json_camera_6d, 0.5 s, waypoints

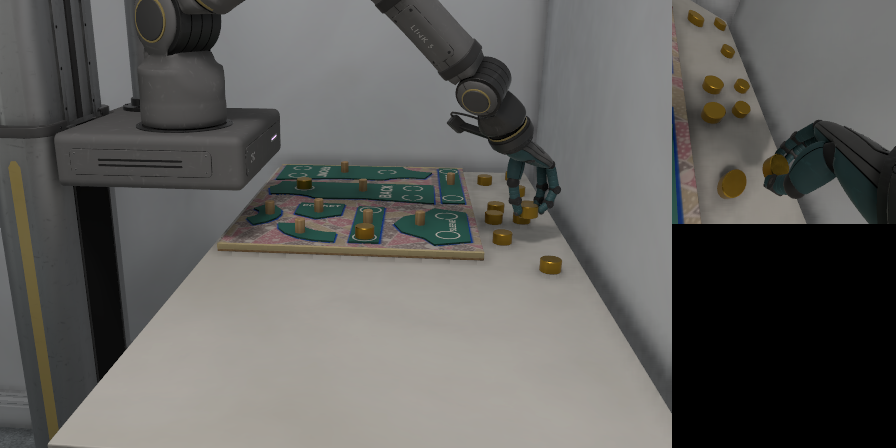R 295 -27 1064, 0 95 30, 92 -12 38, 24, tips 12 20 105, 18 57 106, 3 57 105. Base. Camera 365, 0 -95 -31
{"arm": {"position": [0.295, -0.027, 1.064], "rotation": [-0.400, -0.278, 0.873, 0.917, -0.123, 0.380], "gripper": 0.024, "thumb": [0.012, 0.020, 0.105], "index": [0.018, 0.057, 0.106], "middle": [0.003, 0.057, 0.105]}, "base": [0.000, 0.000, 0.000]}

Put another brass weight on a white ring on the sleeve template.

{"arm": {"position": [0.202, -0.053, 1.148], "rotation": [-0.400, -0.279, 0.873, 0.917, -0.121, 0.381], "gripper": 0.009, "thumb": [0.014, 0.034, 0.102], "index": [0.017, 0.046, 0.103], "middle": [0.004, 0.055, 0.104]}, "base": [0.000, 0.000, 0.000]}
